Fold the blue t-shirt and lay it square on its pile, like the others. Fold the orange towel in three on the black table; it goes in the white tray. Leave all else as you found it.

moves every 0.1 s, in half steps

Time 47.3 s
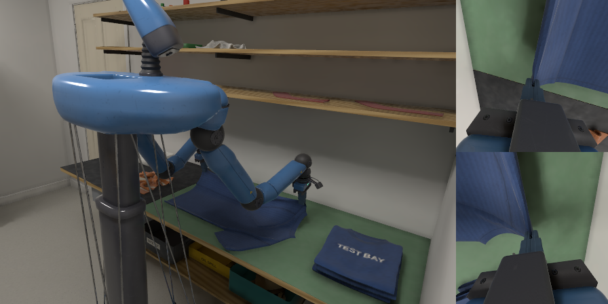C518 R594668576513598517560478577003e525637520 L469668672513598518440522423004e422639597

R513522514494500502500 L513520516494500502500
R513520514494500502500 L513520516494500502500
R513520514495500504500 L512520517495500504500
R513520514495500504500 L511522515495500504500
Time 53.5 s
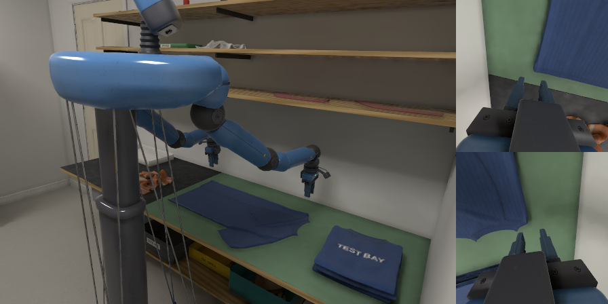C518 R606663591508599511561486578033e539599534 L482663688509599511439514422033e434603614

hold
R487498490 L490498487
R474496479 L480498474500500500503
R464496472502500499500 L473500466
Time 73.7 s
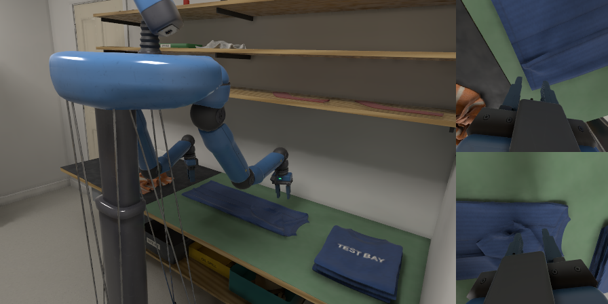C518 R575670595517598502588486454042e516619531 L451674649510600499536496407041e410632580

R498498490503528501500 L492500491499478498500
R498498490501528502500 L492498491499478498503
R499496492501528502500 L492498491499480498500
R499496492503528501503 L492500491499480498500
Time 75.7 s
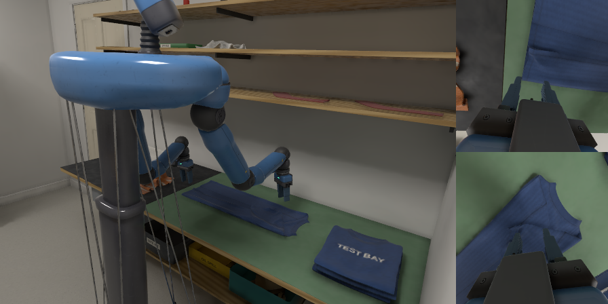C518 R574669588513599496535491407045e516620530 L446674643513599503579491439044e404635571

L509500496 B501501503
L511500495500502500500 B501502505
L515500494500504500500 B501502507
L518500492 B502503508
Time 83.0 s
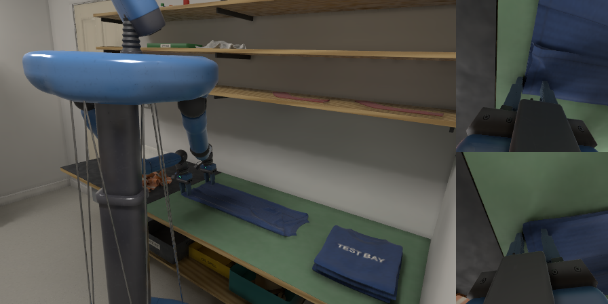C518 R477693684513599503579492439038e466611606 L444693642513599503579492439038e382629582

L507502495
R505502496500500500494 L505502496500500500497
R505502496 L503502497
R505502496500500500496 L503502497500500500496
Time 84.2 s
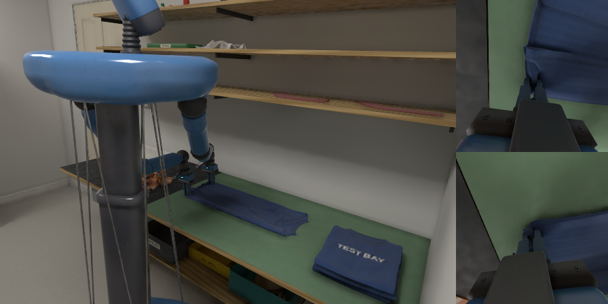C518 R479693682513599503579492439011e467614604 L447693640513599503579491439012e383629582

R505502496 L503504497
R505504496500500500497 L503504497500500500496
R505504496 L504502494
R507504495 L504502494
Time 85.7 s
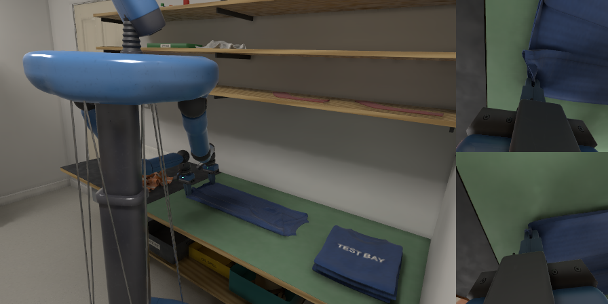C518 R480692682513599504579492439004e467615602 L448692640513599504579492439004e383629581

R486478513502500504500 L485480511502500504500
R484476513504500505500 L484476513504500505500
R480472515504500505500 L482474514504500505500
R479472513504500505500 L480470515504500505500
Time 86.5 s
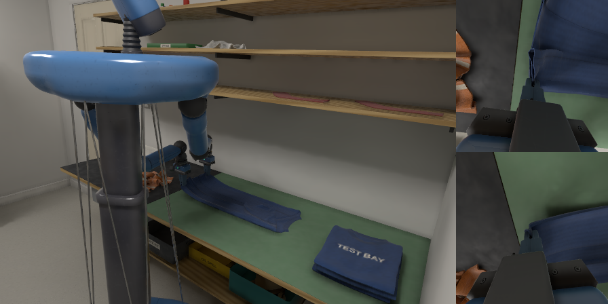C518 R471679689505599509579502439004e465614604 L439679647506599510579501439004e382629582

R476468519504502505500 L476468519506500504500
R477466518504502505500 L477468516507500506500
R475466517505500507500 L475468517507500506500
R475468517506498508500 L476468519507500506500
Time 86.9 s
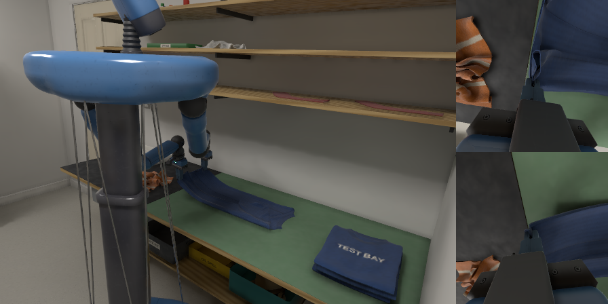C518 R466672693501599513579507439004e464612605 L433672651503599515579507439004e381629583

R476468519506500508500 L476468519508500508500
R476468521507500510500 L476466521508500508500
R476468521508500509500 L476468519509502507500
R476468519508500508500 L476468519509502507500
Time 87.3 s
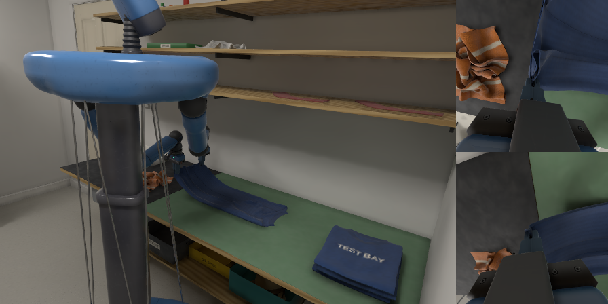C518 R460665698494598518578515439004e464611607 L428665655498598521578515439004e380629583

R473468518506500508500 L474468520508500508500
R474466520506500508500 L474468520508500508500
R476468519508500508500 L476468519509500507500
R476468519508500508500 L476468519509500507500
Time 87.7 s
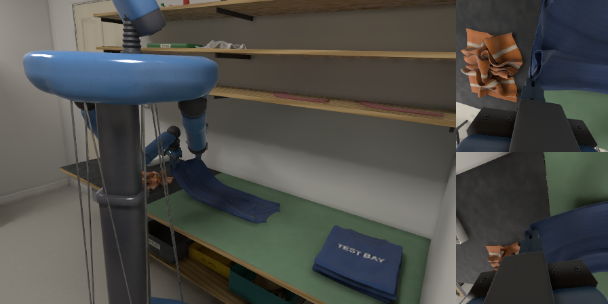C518 R455658702488597522577523440004e462609609 L422658660493596527577523440004e380629585

R474468520506500508500 L476468519509500507500
R474468520506500508500 L474468520509500507500
R474468520507500510500 L473468518508500508500
R474468520508500509500 L473468518508502508500
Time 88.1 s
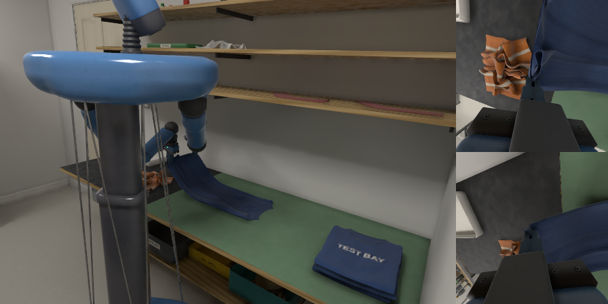C518 R449651706482595527575531442004e461606611 L416651664488594533575530441004e380628586

R476468519508500508500 L474468520509502507500
R476468519506500508500 L476468519509500507500
R476468519506500508500 L476470519508500508500
R477472516505500507500 L477472518508500508500
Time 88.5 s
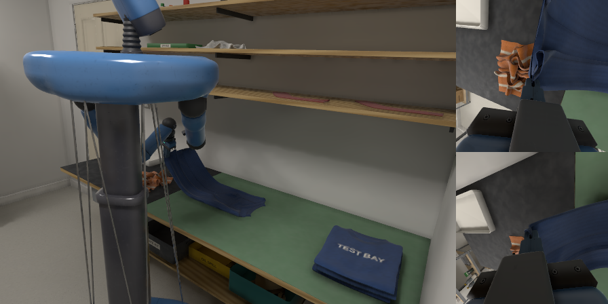C518 R443644711477592531573538443004e460603613 L411644669484591539573538443004e380628587

R478476516505500507500 L478474516507500506500
R480476515507500506500 L480476515507500506500
R483478512505500507500 L483480512506500504500
R485482511504500505500 L484482509506500504500
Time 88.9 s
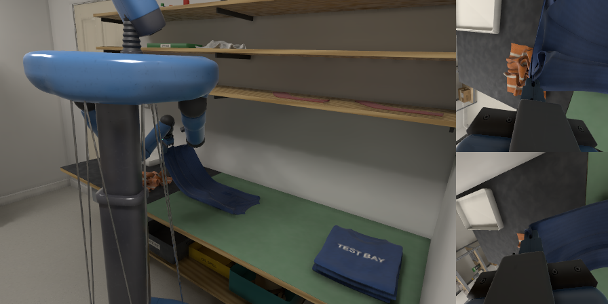C518 R439639714473590534571543445004e459601615 L406639672481588543572543445004e379627589

R492490506 L492488506
R496496502501500502500
R500498500
hold
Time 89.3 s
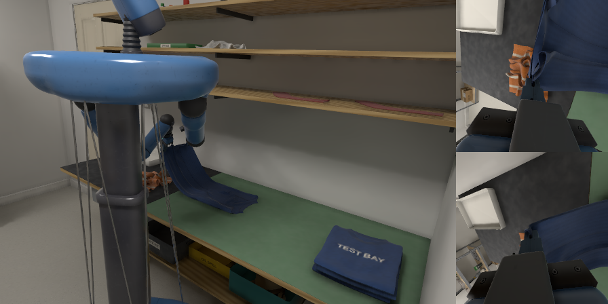C518 R438638714472589535571544445004e459601615 L406638672480588544571544445004e379627589

hold
L499500498
hold
L499500498
hold
hold
L499498498
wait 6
B499498500
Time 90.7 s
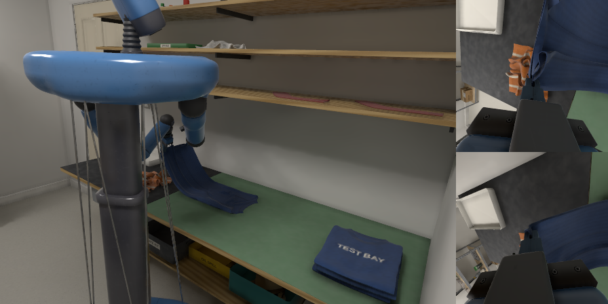C518 R438638714472589535571544445004e459601615 L406638672480588544571544445004e379627589

B496493500
B491486500
B487479500
B483472500
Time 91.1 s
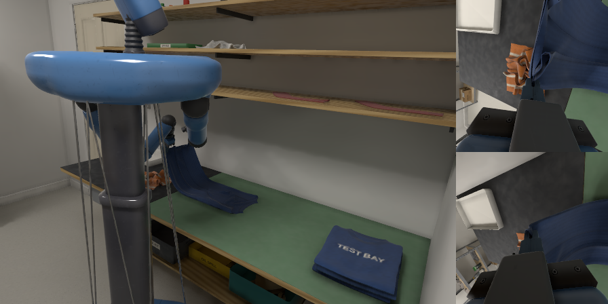C518 R443639711472590535571543445004e464601611 L410639669480588544571543445004e384627585

B480467500
B477462500
B475460500
B474458500
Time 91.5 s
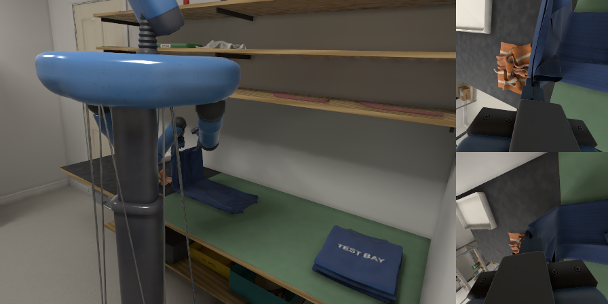C518 R459638699472589535571544445004e480601600 L426638656480588544571544445004e400627573

B474457500
B474457500
B475459500
B476461500
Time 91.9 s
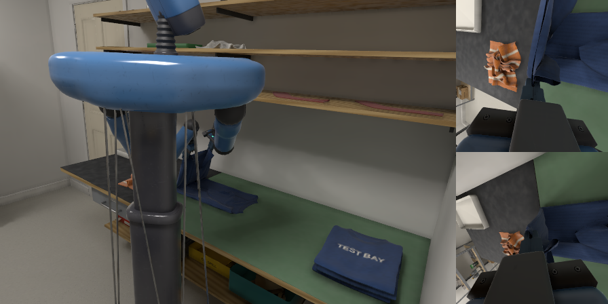C518 R475638686472589535571544445004e497601586 L442638644480588544571544445004e418627559

B478464500
B481469500
B484474500
B488480500
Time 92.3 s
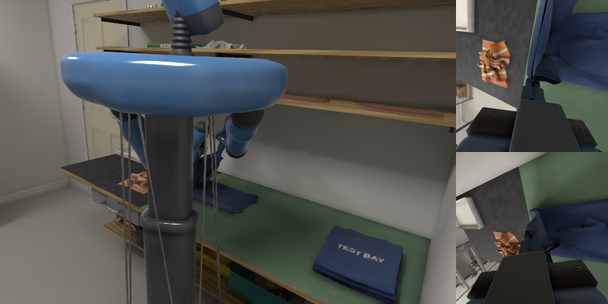C518 R489638675472589535571544445004e511601575 L457638633480587544571544445004e431627549

B492487500
B496494500
hold
hold
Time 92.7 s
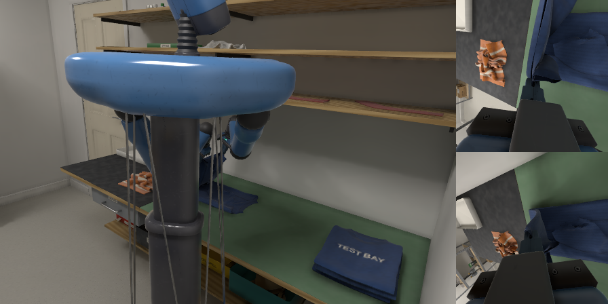C518 R494638672472589535571544445004e514601573 L461638629480587544571544445004e434627546

hold
hold
hold
hold
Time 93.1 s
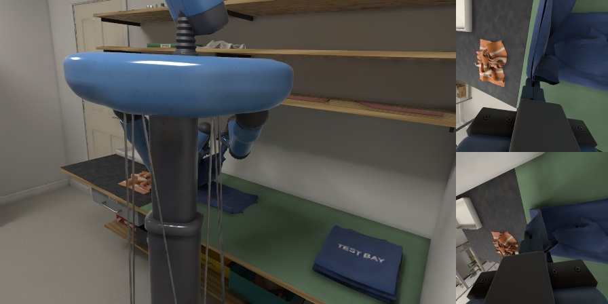C518 R493638672472589535571544445004e514601573 L460638630480588544571544445004e434627546

hold
hold
hold
hold
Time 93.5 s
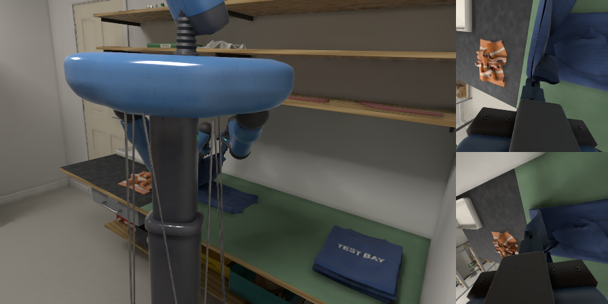C518 R493638672472589535571544445004e514601573 L461638629480588544571544445004e434627546

hold
hold
hold
hold
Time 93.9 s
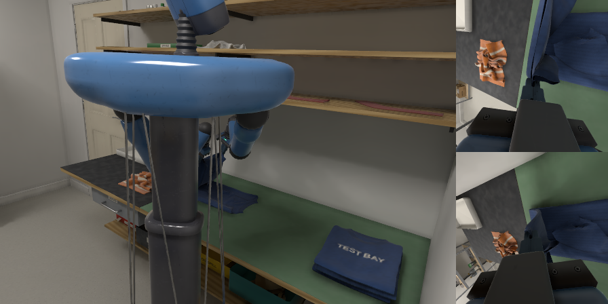C518 R493638672472589535571544445004e514601573 L461638629480588544571544445004e434627546

hold
hold
R507504495499500498500 L507506495499500498500
R511512491497500497500 L511512491497500497500
R514516487496500495500 L514516487494500496500
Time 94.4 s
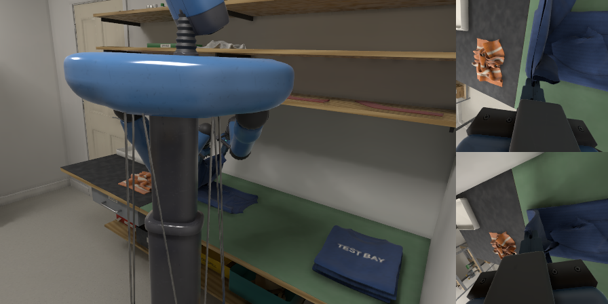C518 R495640671473590533572542444004e514601573 L462640628481589542572542444004e434628546

R518518486496500495500 L518516486494500496500
R520520485495500493500 L520518485496500495500
R519522483495500493500 L522522484493500494500
R519522483495500493500 L521522482492500492500
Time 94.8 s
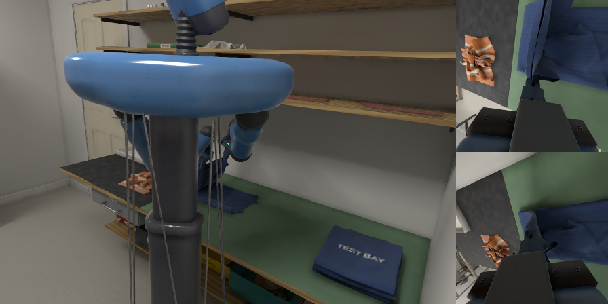C518 R499645667478593530573536443004e515603571 L467645625485591538574536443004e435628545

R521522482494500492500 L521522482493500494500
R523522482494500492500 L522522484493500494500
R523522482494500492500 L522522484492498492500
R522522484494500492500 L521522482492500492500
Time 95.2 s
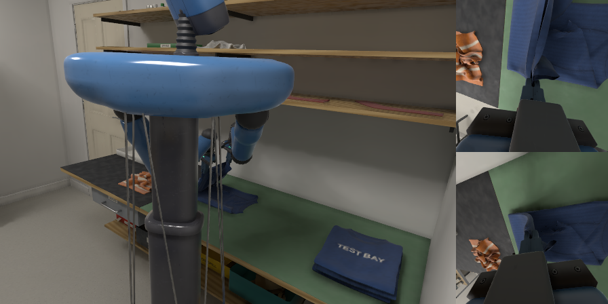C518 R504650664484595526576529441004e516605569 L471650621489594532576529441004e435628544

R522522484495500493500 L521524482493500494500
R523524482493500494500 L522524484493500494500
R523524482492500492500 L523522484492500492500
R521522482494500492500 L521522482492500492500
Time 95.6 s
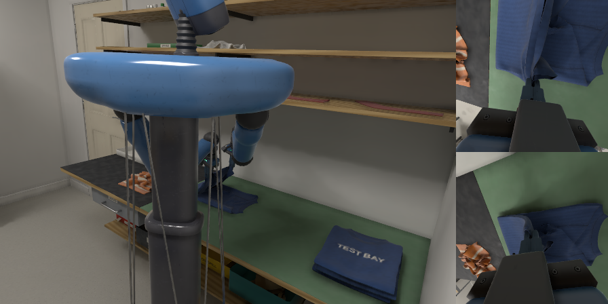C518 R509655660488597522577523440004e517607568 L476655618493596528577523440004e435629543

R521522482494500492500 L521522482493500494500
R522522484494500492500 L521522482493500494500
R521522482494500492500 L521522482492500492500
R521522482495500493500 L522522484492500492500
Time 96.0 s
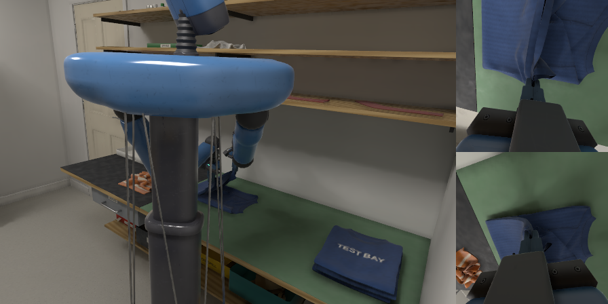C518 R513660657494598518578516440004e517609566 L481660614498597523578516439004e435629542

R521522482495500493500 L522522484493498494500
R523522484494500492500 L523522484493500494500
R522520484494500492500 L522520484493500494500
R520518485495500493500 L520518485493500494500
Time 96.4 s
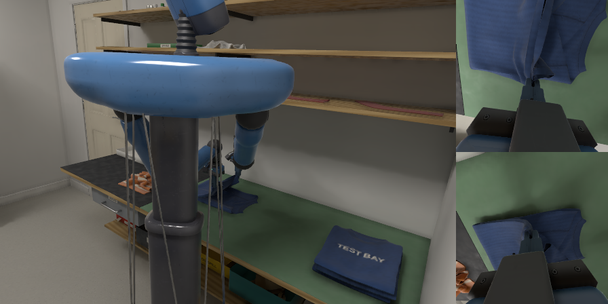C518 R519666653500599513579508439004e518610565 L486666611502599517579509439004e435629541

R517518484495500493500 L516518487493500494500
R514516487495500493500 L514516487495500493500
R513512490496500495500 L512512488496500495500
R507506495 L508506492
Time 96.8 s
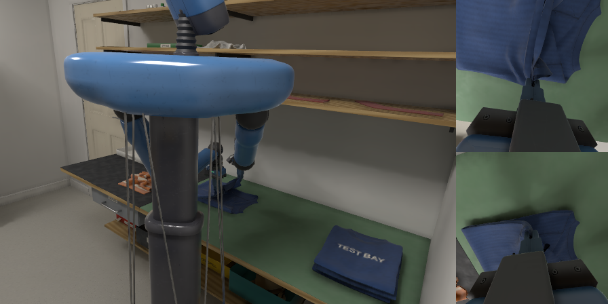C518 R522669650504599510579503439004e519611564 L489669608506599513579504439004e435629541

R501502497
hold
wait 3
L501498502
hold
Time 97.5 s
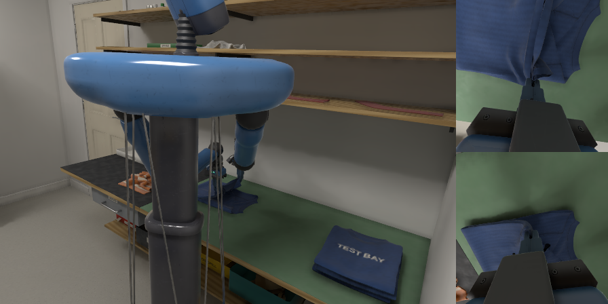C518 R522669650504599510579503439004e519611564 L489669608506599513579504439004e436629541

hold
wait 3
R505504496 L505504496
R511510491499500498500 L511510491497500499500
R515514489497500497500 L514514487
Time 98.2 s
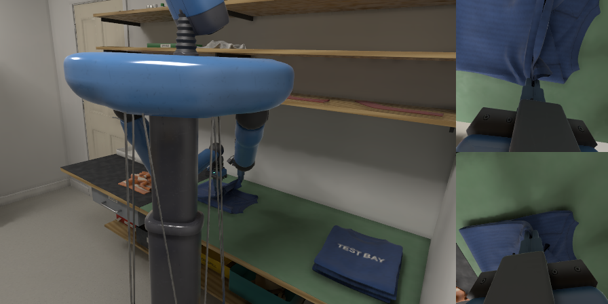C518 R523670649504599510579503439004e519612563 L490670607506599512579503439004e436629541

R516516487 L516516487497500497500
R518516486498500496500 L516518487
R518518486498500496500 L518518486497500497500
R518518486498500496500 L518518486497500497500
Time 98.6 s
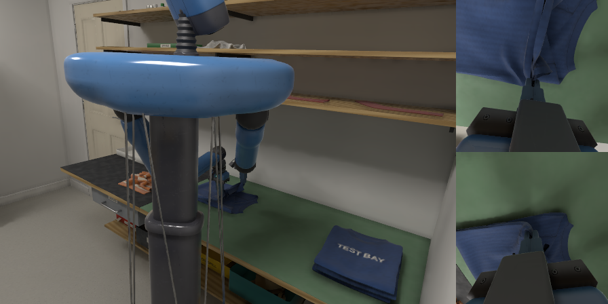C518 R526674647506599509579500439004e520613562 L494673605507599511579501439004e437629540

R518518486497500497500 L519518488498500496500
R518518486497500497500 L518518486498500496500
R518518486 L518520486497500497500
R515520485498500496500 L518518486497500497500
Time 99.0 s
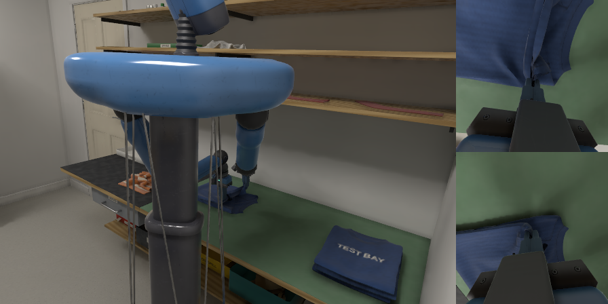C518 R531678643508599507579498439004e522615560 L498679602509599508579498439004e438629539

R516520487498500496500 L518518486497500497500
R518518486498500496500 L516518487497500497500
R518518486497500497500 L516518487
R516518487 L516518487497500499500
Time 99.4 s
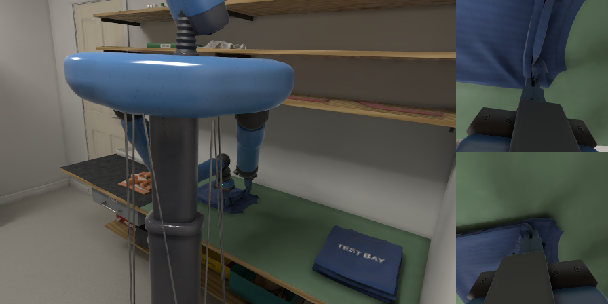C518 R534683640510599505579495439004e522616558 L502683599511599507579495439004e439629539

R514518487499500498500 L516518487496500500500
R512516488498500496500 L512516488497500497500
R511510491 L509512492
R507504495 L504506494
